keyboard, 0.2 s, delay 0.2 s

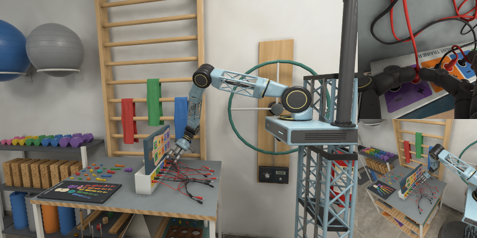R -63 529 1537, -56 77 -31, -6 -41 -91, 4, tips 0 -15 159, 30 95 176, 0 12 161, -30 94 176. Camera 1394, -1 15 99, 100 4 0

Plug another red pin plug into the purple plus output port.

> x4
